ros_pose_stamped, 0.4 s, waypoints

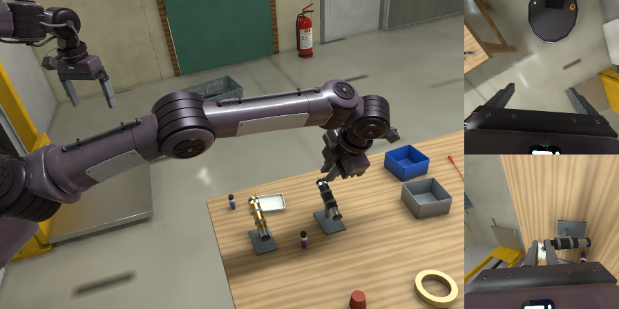R 448 -691 117, 23 40 -88, -75 -50 -43, 14. L 437 -81 288, 0 0 -100, 0 100 0, 110. Camera -242 -786 677, 74 36 -57, 34 -93 -15
right_pose: {position: {x: 0.4481, y: -0.6907, z: 0.1171}, orientation: {x: -0.865, y: 0.440, z: -0.014, w: 0.240}}
right_gripper: {position: 0.0137}
left_pose: {position: {x: 0.4371, y: -0.0814, z: 0.2880}, orientation: {x: 0.000, y: -1.000, z: -0.001, w: 0.002}}
left_gripper: {position: 0.1100}

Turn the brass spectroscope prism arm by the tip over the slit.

right_pose: {position: {x: 0.4363, y: -0.6898, z: 0.1371}, orientation: {x: -0.849, y: 0.477, z: 0.015, w: 0.229}}
right_gripper: {position: 0.0127}
left_pose: {position: {x: 0.4369, y: -0.0817, z: 0.2880}, orientation: {x: 0.000, y: -1.000, z: -0.001, w: 0.001}}
